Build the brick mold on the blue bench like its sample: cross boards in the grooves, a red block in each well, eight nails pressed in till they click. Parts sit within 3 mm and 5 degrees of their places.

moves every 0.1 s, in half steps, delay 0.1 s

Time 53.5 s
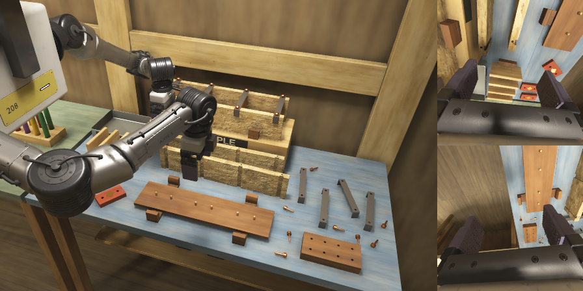C537 R490651420500600500529500596094e431614364 L456668507500600500471500404094e424650577

hold
R500496500 L500496500
R500486500e500486500 L500486500e500486500
R500472500e500470500 L500472500e500470500
R500458500e500460500 L500460500e500460500
R501450498e500456500 L500450500e503458499
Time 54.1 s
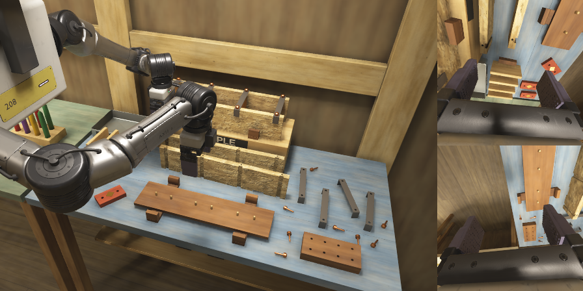C537 R490646420500600500529500596094e431611364 L456664507500600500471500404094e424647577

R501450498e500454500 L500450500e504456498
R500454500e500456500 L501454498e503458499
R499458502e500458500 L500458500e500458500
R500460500e500458500 L500458500e500458500
R500460500e500458500 L500460500e500458500
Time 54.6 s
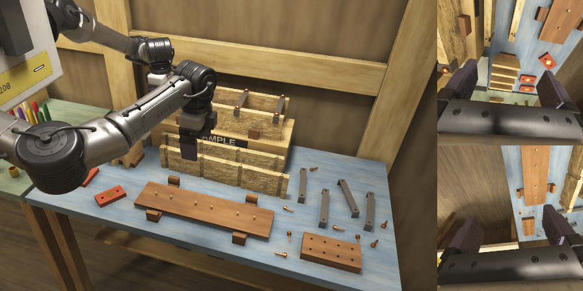C537 R490633420500600500529500596094e432599364 L456651507500600500471500404094e425636577

R500460500e500460500 L500462500e500460500
R500462500e500462500 L500464500e497462501
R500460500e500460500 L500460500e500460500
R500460500e500460500 L500458500e500460500
R500462500e500460500 L500460500e500460500
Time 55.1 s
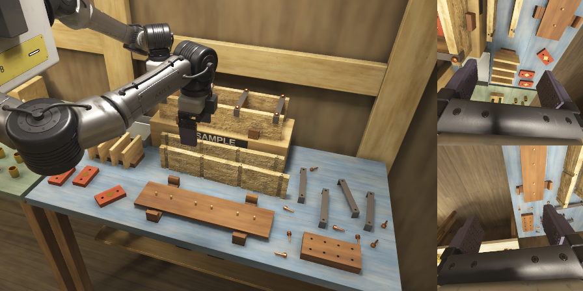C537 R490622420500600500529500596094e432588364 L456640507500600500471500404094e425625577

R500468500e500464500 L500468500e496462502
R500480500e499474502 L500482500e494470501
hold
hold
hold
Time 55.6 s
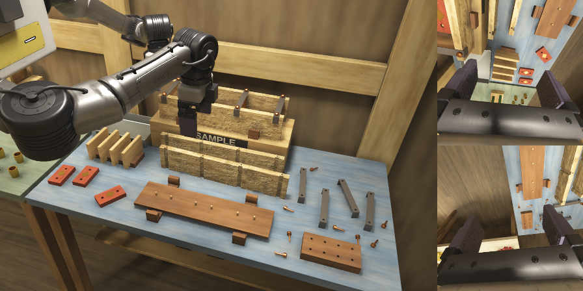C537 R490617420500600500529500596094e431580364 L456635507500600500471500404094e424616577

hold
hold
R488506500500500500460 L495508490500500500460e506496499
R475514503500500500460 L489520476500500500460e514492497
R455526505500500500460 L481540455500500500460e522496488
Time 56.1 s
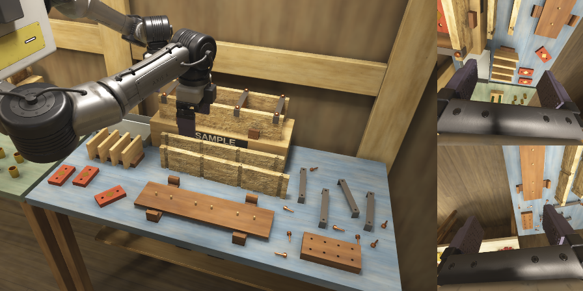C537 R488618420500600500529500596094e431581363 L455636506500600500471500404094e425616577

R439534507500500500460 L473556438e530504474
R426540506500500500460 L466566427500500500460e533512462
R420546507500500500460 L465570424500500500460e532522452
R419546509500500500466 L465570424497500501460e519540443
R418546508 L465570424e504554434
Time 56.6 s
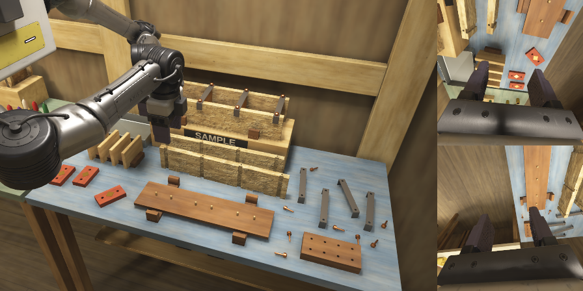C537 R470628422501600500529500596052e425589356 L447653488500600501471501404058e432618569

R419544509 L463568423e490562430
R425542507 L465568424e486558428
R435536506 L470560434
R446528507 L474548446
R462520505 L483534463
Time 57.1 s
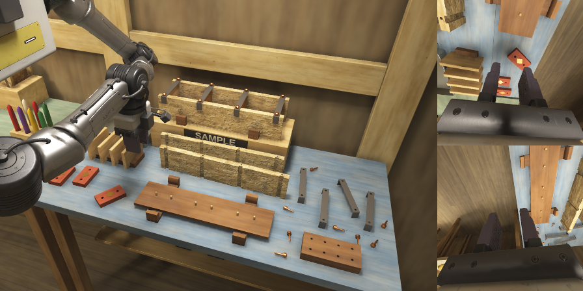C537 R450639424501600500529500596032e418598350 L438670469500600500471500404031e431633551

R477514502 L490520478
R490506501 L497508489
R497502501 L499502497
hold
hold
hold
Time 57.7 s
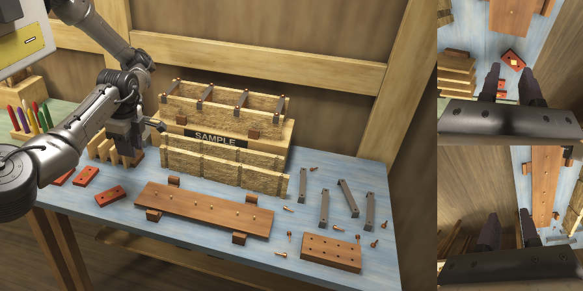C537 R445642425500600500529500596032e415601349 L436674464500600499471499404031e429637545

B502500503
B504500509
B508500517
B512500524
B515499530
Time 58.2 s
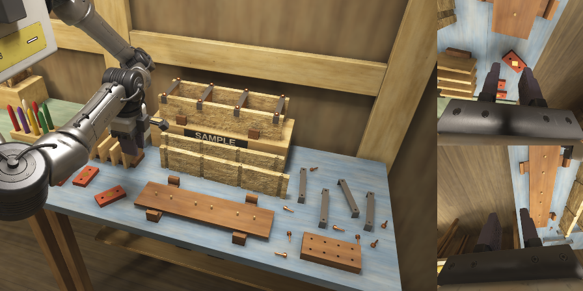C537 R449642427500600500525500597032e420601350 L438674466500600499475499403031e429637547

B518499536
B522499542
B526497548
B529495554
B532494559
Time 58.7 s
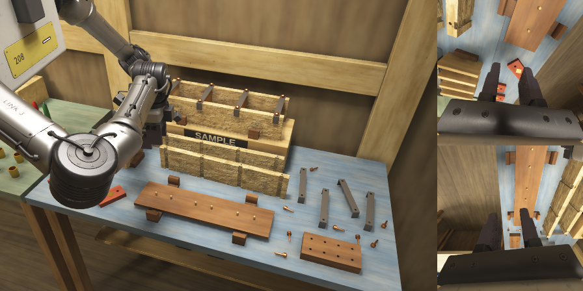C537 R464642439500600500510500599032e445601357 L447674476500600499490499400031e426637553

B536492564
B539489568
B542487572
B544483575
B545479579
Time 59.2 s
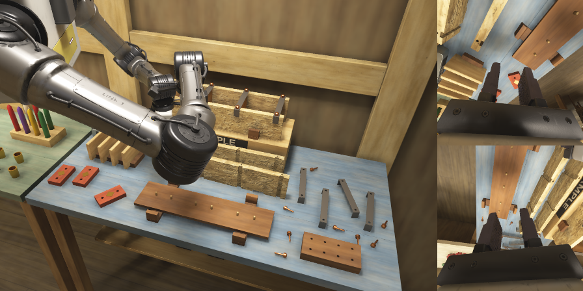C537 R486642457500600500485500599032e487601374 L460674489500600499516499401031e420637559

B546476581
B546472582
B546468584
B544465584
B541463584
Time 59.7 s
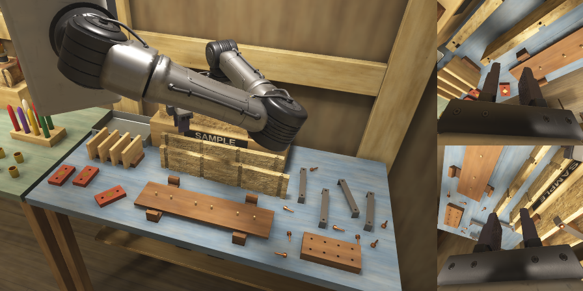C537 R507642478500600500455500589032e533601399 L473674500500600499545499411031e413637555

B539461584
B536458584
B532457582
B528458579
B524458577
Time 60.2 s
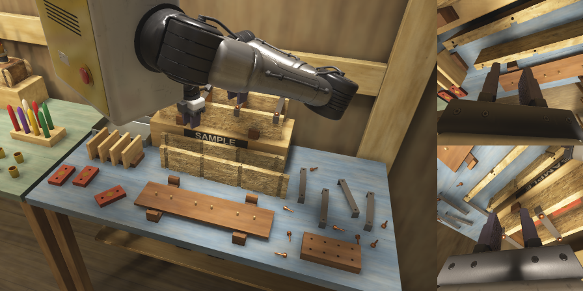C537 R519642495500600500430500571032e569601430 L480674506501600499571499429031e406637541

B520459574
B516461571
B513464566
B510467561
B507469557
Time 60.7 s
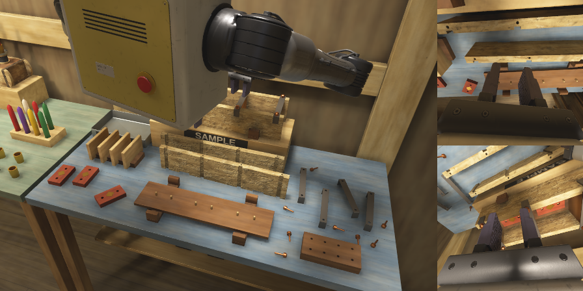C537 R522642506500600500413500550032e588601458 L481674506501600500587499451031e401637520

B506472552
B504476546
B502480540
B501484533
B501487527
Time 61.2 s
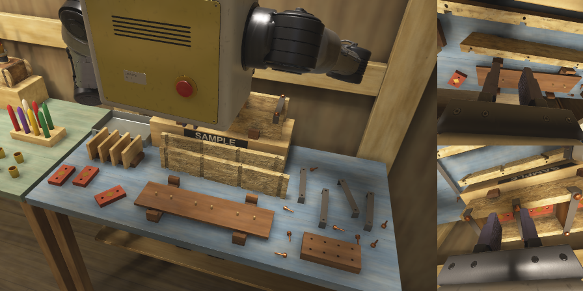C537 R519642510500600500406500533032e593601476 L480674503501600500594499467031e398637502

B501490521
B500494514
B499497507
hold
hold
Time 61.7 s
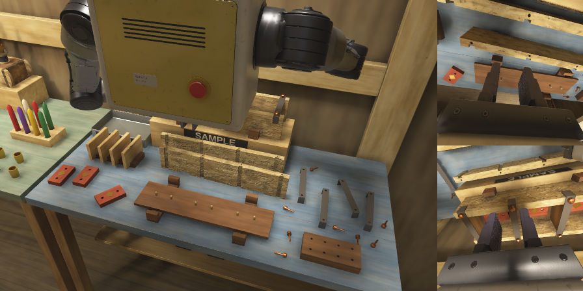C537 R518642511500600500404500528032e594601482 L478674502501600500596499472031e397637494

hold
hold
R501502498500498500500 L498500499
R499510494500492500500 L487502494
R498524489500480500500 L468504487
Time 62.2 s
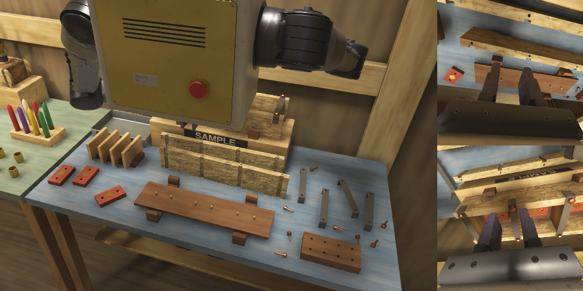C537 R518642511500600500404500527032e594601482 L478674502501600500596499472031e397637494

R495546478500464500500 L440506476
R494564468500448500500 L416508468
R492576460500438500500 L401510461
R494580458500436500500 L398512459
R495580459500436500500 L398512459
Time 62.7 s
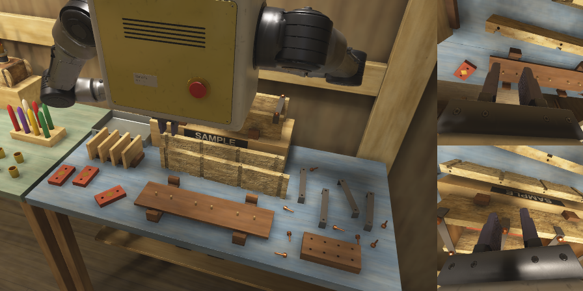C537 R516657504500600501401500484032e594605479 L458676494501600500596499472031e379631487

R494580461500434500500e495516492 L397512461
R494580461500434500500e492514497 L397510461
R494580461500434500500 L397510461
R495578459498434499500 L396510458
R494576461498436499500 L400510460
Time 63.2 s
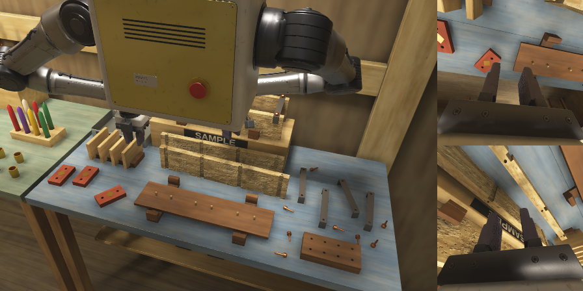C537 R515680493500600500429500430032e593611477 L430679483501600500596499472031e355611476

R493568467500444500500 L411510465
R497556472500454500500 L428508471
R498538480500468500500 L451506481
R499522490500480500500 L470504488
R500510496 L487502494
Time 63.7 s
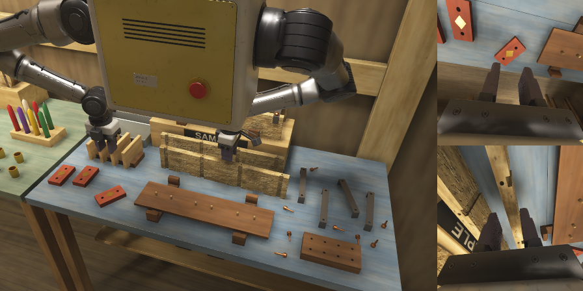C537 R514695485500600500465500406032e588616476 L411681475501600500596499472031e344590472

R501502498 L497500498
hold
hold
R500512500
R500526500e492508497
R501540498e489512495
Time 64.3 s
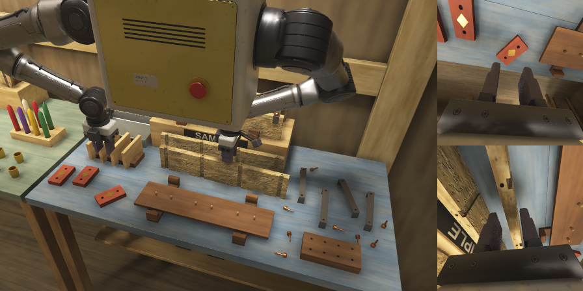C537 R514696485500600500467500406032e588616476 L410682475501600500596499472031e343588472

R502546501
R500538500
R500526500
hold
hold
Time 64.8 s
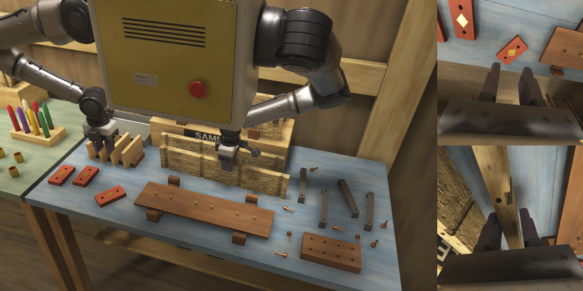C537 R514706485500600500467500406032e585620475 L410682475501600500596499472031e343588472

R500500500
R500500500500500500469
hold
hold
R500500500
hold
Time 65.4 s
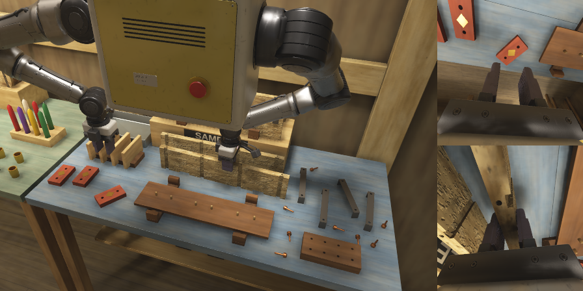C537 R514706485500600500467500406020e585621474 L410682475501600500596499472031e343588472

hold
R500492500
R500480500
R495460492
R488440478
R477436454501498503500
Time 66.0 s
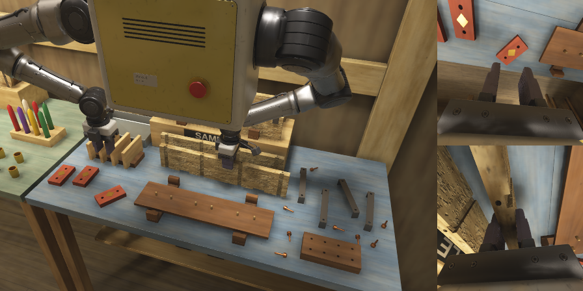C537 R514702484501600500467500406020e586619475 L410681475501600500596499472031e343588472

R467454429501496503500e493506500
R462478421499494502500
R465494428
R476502449
R486508470502498501500
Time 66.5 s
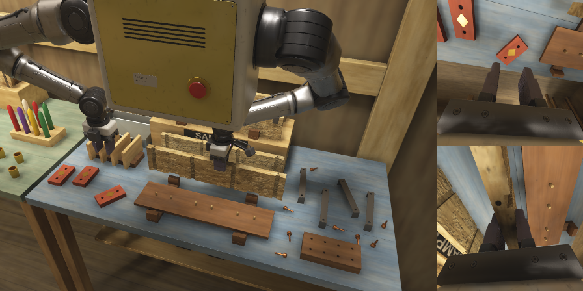C537 R506693467500600500469500405020e583622474 L410681475501600500596499472031e343588472

R494508487
R498504496
R500500500499500502500
hold
hold
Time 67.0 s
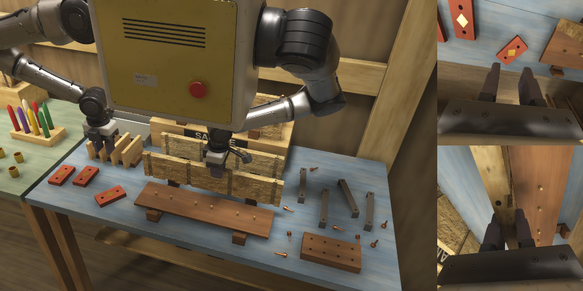C537 R504695463500600500470500404020e581625472 L410681475501600500596499472031e343588472

hold
R502504501
R503512502
R503518502
R499518502
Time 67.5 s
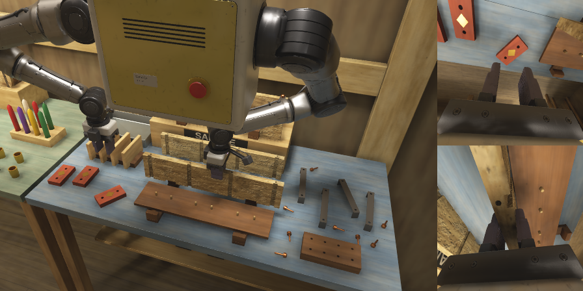C537 R505697463500600500470500404020e582625472 L410682475501600500596499472031e343588472

R499518502
R500518500
R500518500
R502520501
R499516502
